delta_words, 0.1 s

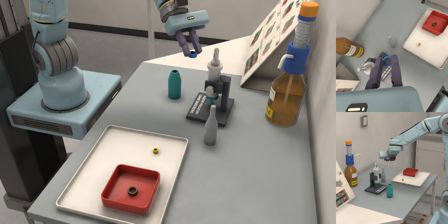R 49 332 704, 34 66 -67, -89 0 -46, 20. Camera 544, 0 59 81, 100 0 0

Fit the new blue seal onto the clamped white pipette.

R right 37 up 14 away 23 ccw 7 close 20
